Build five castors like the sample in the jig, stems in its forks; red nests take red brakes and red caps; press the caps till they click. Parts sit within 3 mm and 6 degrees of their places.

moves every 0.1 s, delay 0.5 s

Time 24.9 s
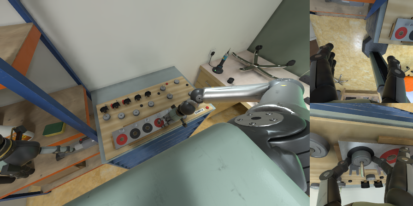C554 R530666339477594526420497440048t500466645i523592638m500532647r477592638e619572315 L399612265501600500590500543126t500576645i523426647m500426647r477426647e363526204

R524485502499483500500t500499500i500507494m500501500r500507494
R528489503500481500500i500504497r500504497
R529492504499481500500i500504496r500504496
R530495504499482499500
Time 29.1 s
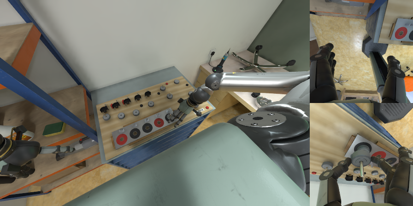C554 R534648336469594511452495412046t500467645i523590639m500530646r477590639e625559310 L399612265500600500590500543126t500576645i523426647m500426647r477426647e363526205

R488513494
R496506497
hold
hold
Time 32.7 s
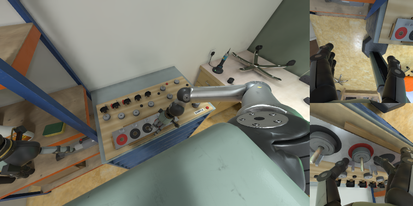C554 R511659330469594516445496417065t500458645i523598633m500540647r477598633e607580324 L399612265501600500590500543126t500576645i523426647m500426647r477426647e363526204

R520497547500504500500
R519501546500504500500
R520503547500505500500
R520506547500505500500
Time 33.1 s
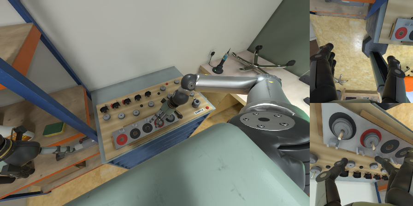C554 R516649343470594517441495419067t500457645i523602629m500541647r477602629e611572324 L400612265501600500590500543126t500576645i523426647m500426647r477426647e363526204

R519509544500504499500i500500499
R517510539500503499500
R514509533500502500500i500501499r500500499
R511507524
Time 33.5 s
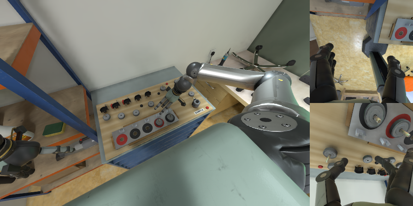C554 R525648364471594518436495423067t500457645i523602630m500541647r477602630e612569323 L399612265501600500590500543126t500576645i523426647m500426647r477426647e363526204

R506504514501501500500r500501499
R503501505
hold
hold
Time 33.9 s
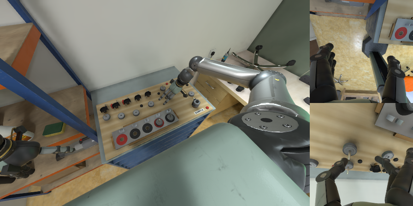C554 R533653384473595518432494427067t500457645i523602629m500541647r477602630e609571325 L399612265501600500590500543126t500576645i523426647m500426647r477426647e363526204

hold
R499511499t500502500m500498500e496502503
R498521499t500505500m500495500
R498524499
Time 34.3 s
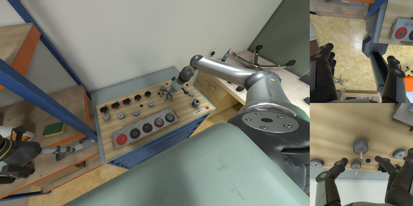C554 R535655388473594519431495427067t500457645i523603629m500541647r477603629e608572326 L400612265500600500590500543126t500576645i523426647m500426647r477426647e363526204

R499522498t500505500m500495500
R500516499t500505500m500495500
R500510499t500505500m500495500
Rt500505500m500495500
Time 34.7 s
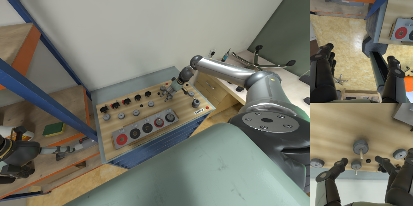C554 R535658388473594519431495427066t500457645i523603629m500541647r477603629e607573326 L400612265501600500590500543126t500576645i523426647m500426647r477426647e363526204

Rt500505500m500495500
R500499498t500505500m500495500
Rt500501500m500498500
Rt500503499i500497503m500494498r500497503
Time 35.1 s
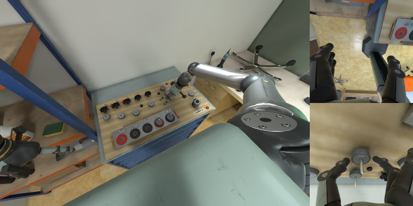C554 R534666388473594519431495427054t500463645i523603629m500535647r477603629e606576326 L400612265500600500590500543126t500576645i523426647m500426647r477426647e363526204

Ri500494505r500494505
R500495499t500505499i500494505m500493499r500494505
R499490498i500495504m500494499r500495504
R495485491i500494505r500494505
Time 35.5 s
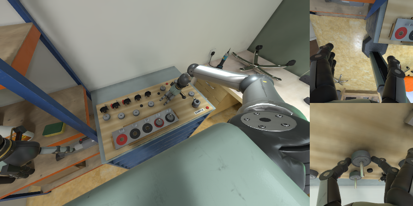C554 R534667388473594519431495427047t500467645i523603629m500531647r477603629e606576326 L400612265501600500590500543126t500576645i523426647m500426647r477426647e363526204

R489482482i500494504r500494504
R483482472i500497502r500497502
R478483464
R475486459i500498501r500498501
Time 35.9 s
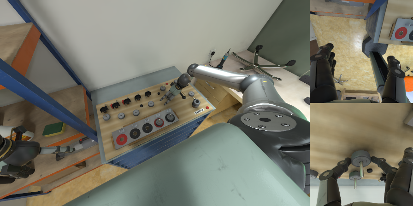C554 R534666388473594519431495427046t500466645i523597633m500530646r477597633e606575326 L400612265501600500590500543126t500576645i523426647m500426647r477426647e363526204

R474488458
R473490456500500500500
R473492456
R473494456
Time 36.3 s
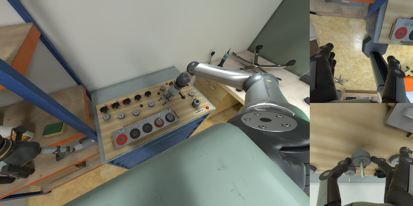C554 R528659379473594519431495427046t500467645i523592638m500530646r477592638e608574325 L400612265500600500590500543126t500576645i523426647m500426647r477426647e363526204

R472495456e478510512
R472496456e473507516
R472498456e468501520
R472500456e462497523
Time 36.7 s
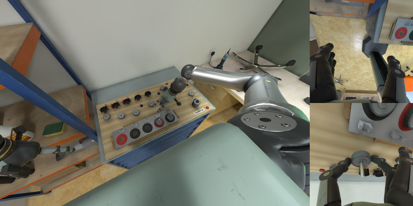C554 R517654360473594520431495428046t500467645i523590639m500530646r477590639e605576327 L400612265500600500590500543126t500576645i523426647m500426647r477426647e363526204

R473502457e455494524
R476506460e455494522
R480507467e459495517
R487507477e470498510
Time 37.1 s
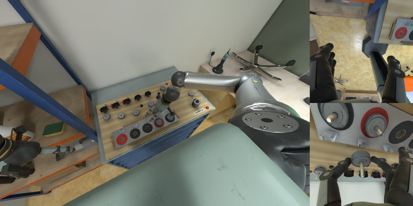C554 R504653341473594519431495428046t500467645i523590639m500530646r477590639e594579333 L400612265500600500590500543126t500576645i523426647m500426647r477426647e363526204

R493506486e482498506
R498503494i500499501r500499501e493498503
hold
hold
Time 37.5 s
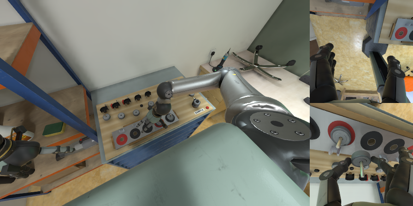C554 R493655324473594520431496427046t500467645i523590639m500530646r477590639e575577342 L400612265501600500590500543126t500576645i523426647m500426647r477426647e363526204

hold
R501506499500500501500
R502513500501500501500
R502514500501500501500
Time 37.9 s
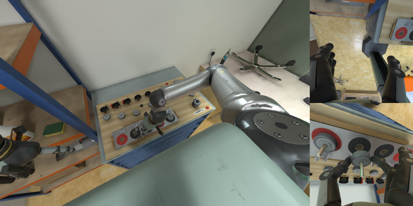C554 R490657319474594519431496428046t500467645i523589639m500530646r477589639e570576344 L400612265501600500590500543126t500576645i523426647m500426647r477426647e363526204

R501512499
R501509499
R501505500
R501504499
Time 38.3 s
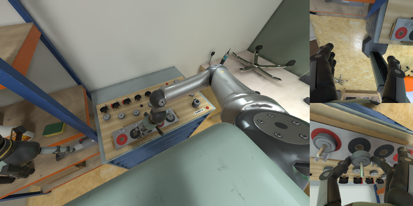C554 R490659319473594520431495428046t500467645i523589640m500530646r477589640e572578343 L400612265501600500590500543126t500576645i523426647m500426647r477426647e363526204

R502503499
hold
R501500500
hold
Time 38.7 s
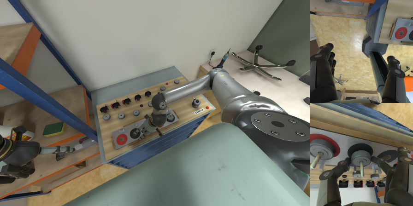C554 R490664319473594520431495428046t500467645i523589640m500530646r477589640e573581341 L400612265501600500590500543126t500576645i523426647m500426647r477426647e363526204

hold
R500501499t500503499m500495499
R501503499t500501500m500498500
R501502499t500499500m500501500
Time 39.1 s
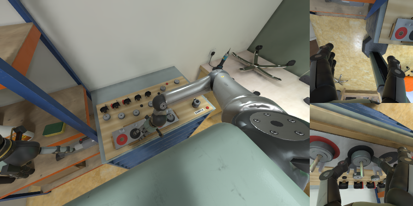C554 R490665319472594520431495428046t500467645i523589640m500530646r477589640e574581341 L400612265501600500590500543126t500576645i523426647m500426647r477426647e363526204

hold
R501501499t500498500m500501500
R501500499
R501496499t500496500m500503500
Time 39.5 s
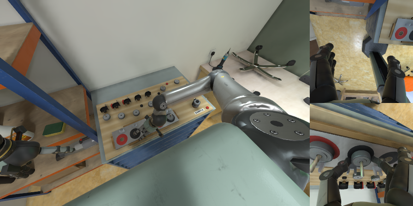C554 R490666319472594520431495428046t500466645i523589640m500530646r477589640e574582340 L400612265501600500590500543126t500576645i523426647m500426647r477426647e363526204

R502489500t500491500i500504497m500507500r500504497
R503479503t500491500i500509494m500509500r500509494
R504471509t500494500i500511492r500511492
R508470522i500509493r500509493
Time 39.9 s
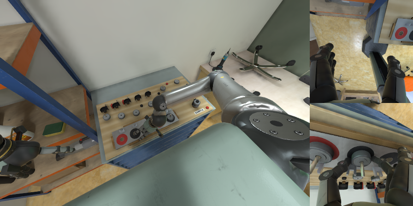C554 R490666319473594520431496427049t500466645i523589640m500532647r477589640e574582341 L400612265501600500590500543126t500576645i523426647m500426647r477426647e363526204

R513473536
R517479545i500503497r500503497
R518486549
R519491551i500502498r500502498e528483491
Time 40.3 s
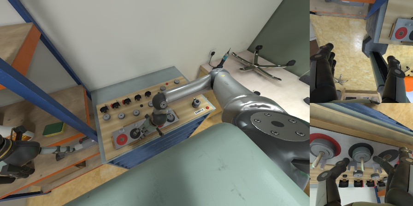C554 R491660320472594520431495427063t500459645i523595635m500539647r477595635e575577342 L400612265501600500590500543126t500576645i523426647m500426647r477426647e363526204

R518494552i500503497r500503497
R518497552500500499500
R518499551
R518501551500500500500
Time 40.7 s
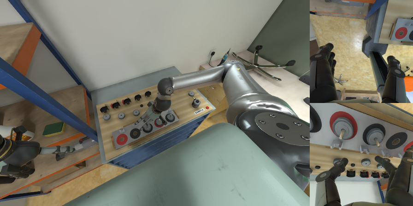C554 R496649337472594520431495428067t500457645i523601631m500541647r477601631e588568340 L400612265501600500590500543126t500576645i523426647m500426647r477426647e363526204

R518503552
R518504551
R518505551
R518506550500500500500
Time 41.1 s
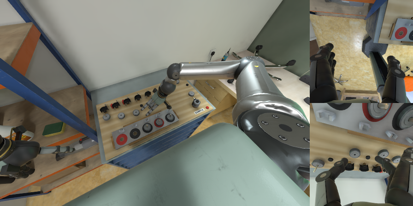C554 R505647363473594519431495427067t500457645i523600631m500542647r477600631e595563337 L400612265501600500590500543126t500576645i523426647m500426647r477426647e363526204

R517507549r500504496
R516507546e481498510
R514507539e479498511
R510505529e482502508
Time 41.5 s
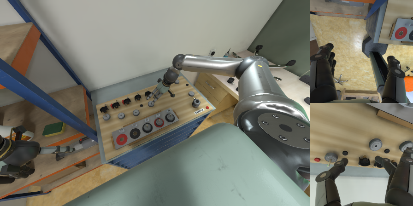C554 R512649383473594519432495427067t500457645i523600631m500542647r477600632e595563337 L400612265501600500590500543126t500576645i523426647m500426647r477426647e363526204

R507504516
R503502506
hold
hold
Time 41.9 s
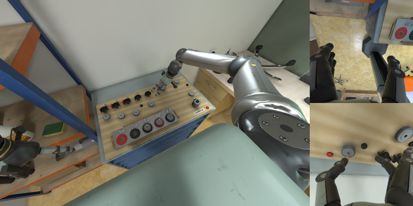C554 R519653404472594518432494427067t500457645i523600632m500542647r477600631e588563341 L400612265500600500590500543126t500576645i523426647m500426647r477426647e363526204

hold
R500510499500500499500t500502500i500503498m500498500r500502498
R499520499t500505500m500495500
R499524499500501499500
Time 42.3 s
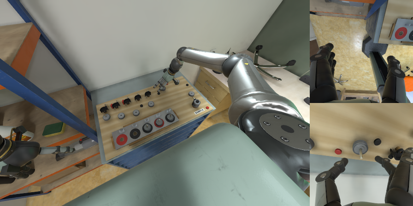C554 R522655411473594519432495427067t500457645i523600632m500542647r477600631e585564341 L400612265501600500590500543126t500576645i523426647m500426647r477426647e363526203

R500521499t500505500m500495500r500503497
R500515499t500505500m500495500
R501509499t500505500m500495500
R500504499t500505500m500495500
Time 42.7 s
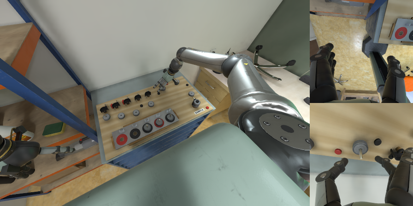C554 R521658411473595519432495427066t500458645i523601631m500541647r477600632e583566342 L400612265501600500590500543126t500576645i523426647m500426647r477426647e363526204

Rt500505500m500495500
Rt500505500m500495500
Rt500501500m500499500
Rt500503499i500497502m500494498r500502498
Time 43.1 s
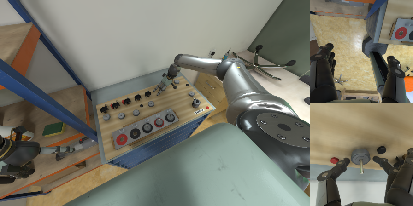C554 R521666411474595519431496428054t500463645i523602629m500535647r477599632e581569342 L400612265501600500590500543126t500576645i523426647m500426647r477426647e363526203

R501498499i500494505r500499500
R501494498t500504499i500494505m500493498r500498501
R499489496i500495504m500494499r500499501
R495485487i500494504r500501499
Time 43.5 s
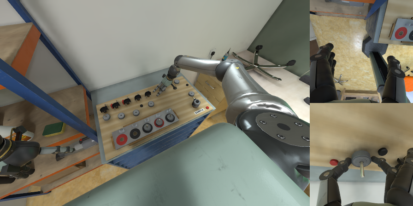C554 R521667411474595519431496428047t500467645i523602629m500531647r477599632e581570342 L400612265501600500590500543126t500576645i523426647m500426647r477426647e363526204

R489483477i500494504r500502499
R483484465
R479485457i500496503r500499500
R478488453
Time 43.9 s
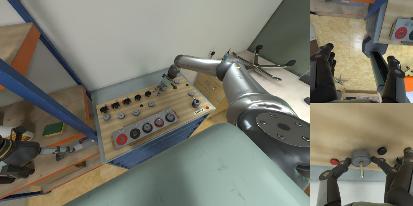C554 R521665410474595519431496428046t500467645i523596634m500530646r477594637e582569342 L400612265501600500590500543126t500576645i523426647m500426647r477426647e363526203

R477490452
R476491451e501498500
R476492451e496500502
R476493451e493503503
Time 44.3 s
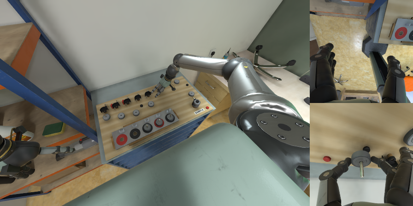C554 R514658397474595519431496428046t500467645i523591638m500530646r477594637e588567340 L400612265501600500590500543126t500576645i523426647m500426647r477426647e363526204

R476495450e488504505
R476495450e484503507
R476496451
R476497451
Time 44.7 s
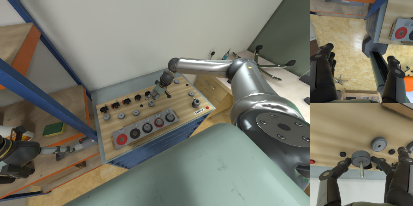C554 R503655376474595519431496428046t500467645i523589639m500530646r477590639e590567339 L400612265501600500590500543126t500576645i523426647m500426647r477426647e363526204

R476498450
R476499450e464507509
R476500450e456497511
R476501451e447485512
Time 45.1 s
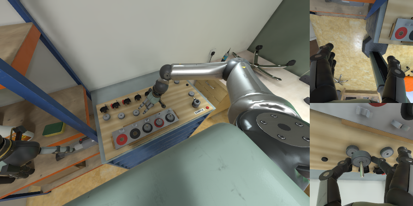C554 R492653354474595519431496428046t500467645i523589639m500530646r477590639e583568342 L400612265501600500590500543126t500576645i523426647m500426647r477426647e363526204

R476503451e440481509
R478506454e440483504
R482507461e448490499
R489506473e465499497
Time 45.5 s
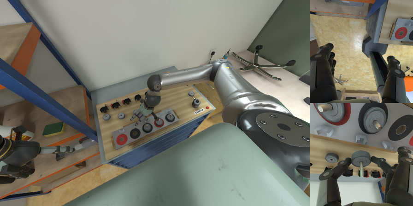C554 R482653333474595519431496428046t500467645i523589639m500530646r477590640e567570346 L400612265500600500590500543126t500576645i523426647m500426647r477426647e363526204

R495505484e481504497
R499502493499499501500e495503498
Re501500500
hold
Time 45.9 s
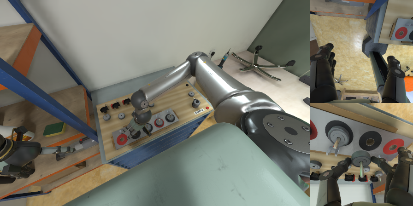C554 R472656314474595519431496428046t500467645i523589639m500530646r477590640e542564347 L400613265501600500590500543126t500576645i523426647m500426647r477426647e364526204

hold
R500506499501500500500
R501513499502500500500
R501515499503500501500
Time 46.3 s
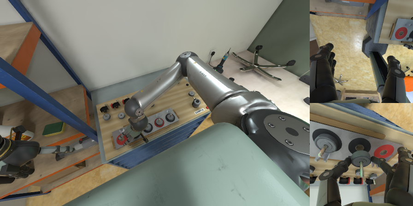C554 R470656310474595519431495427046t500467645i523589639m500530646r477590640e537564347 L400611265501600500590500543126t500576645i523426647m500426647r477426647e364525204

R501513499
R502509499
R502505500
R501504499
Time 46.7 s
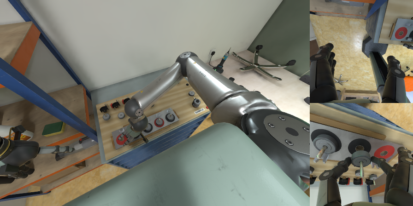C554 R470659310474594520431497427046t500467645i523589639m500530646r477590640e536566346 L400611265501600500590499543126t500576645i523426647m500426647r477426647e364525204

R501503499
hold
R501500500
hold
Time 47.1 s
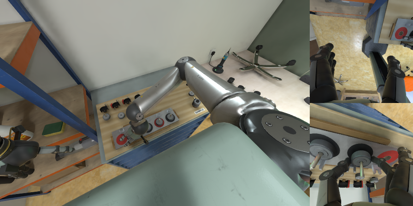C554 R470663310473594522431497427046t500467645i523589639m500530646r477590640e536569345 L400611265501600500590500543126t500576645i523426647m500426647r477426647e364525204

hold
hold
hold
R501501499t500502500m500497500r500503498
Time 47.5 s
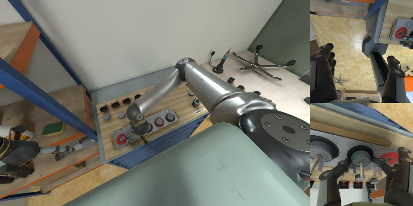C554 R470664310473594521431497427046t500467645i523589639m500530646r477590640e536570345 L400611265501600500590500543126t500576645i523426647m500426647r477426647e364525204

R501503499t500501500m500499500r500501500
Rt500499500m500501500
hold
Rt500498500m500501500r500499501
Rm500501500r500500501
R501496500t500494500i500501499m500505500
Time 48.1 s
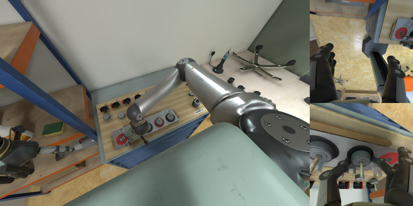C554 R470665310473594521431497427046t500466645i523589639m500530646r477590639e536571345 L400611265501600500590500543126t500576645i523426647m500426647r477426647e364525204

R501490500t500489500i500507495m500509500r500506495
R496480503500499500500t500492500i500510493m500509500r500509493
R488473506500498500500i500510493
R476473512500495500500t500499500i500507494r500506495
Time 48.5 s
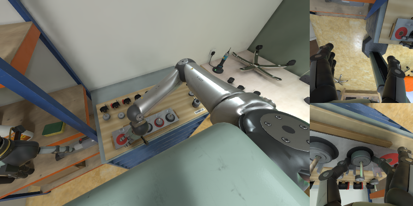C554 R470665310473594522431497427049t500465645i523589639m500532646r477590639e536571345 L400611265501600500590500543126t500576645i523426647m500426647r477426647e364525204

R465476519500492500500i500504496r500504497e492479501
R458481523499491500500r500504497
R455486525499491500500i500502498
R454492525499490500500r500504496
